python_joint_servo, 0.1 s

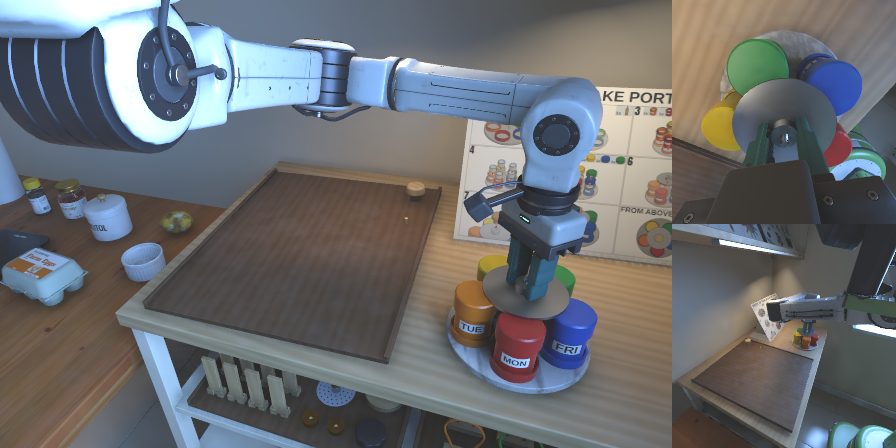R joints -1 75 94 101 -75 -89 -51, 599 -347 109, 0 0 -100, -76 -65 0, 27. Torso joints 506. Base. Camera 51 -287 531, 79 31 -54, 33 -94 -5
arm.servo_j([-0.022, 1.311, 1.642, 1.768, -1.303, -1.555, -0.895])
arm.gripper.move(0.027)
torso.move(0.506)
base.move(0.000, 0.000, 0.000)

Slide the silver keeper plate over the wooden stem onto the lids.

arm.servo_j([-0.023, 1.309, 1.644, 1.767, -1.301, -1.553, -0.889])
arm.gripper.move(0.000)
